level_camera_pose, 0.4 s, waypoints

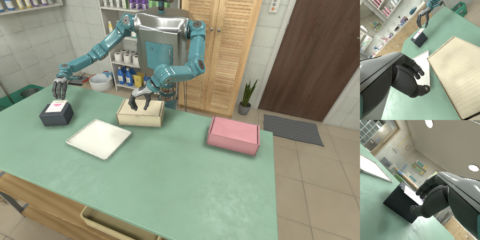R -668 599 922, 9 73 -68, 9 -68 -72, 31, tips 15 24 124, 21 70 125, 4 70 125. L -178 542 762, -8 100 0, 100 8 1, 29, tips 15 -25 124, 21 -69 125, 4 -68 125. Base. Camera 1465, 2 63 78, 100 -3 0
R333650480509573432509432428031t500500500i500500500m500500500 L455636441492600500600508501029t500500500i500500500m500500500 B500500500

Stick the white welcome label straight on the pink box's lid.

R334652473509572431510431428031m501500500 L455636441491600500600509501028i500501500m500499500
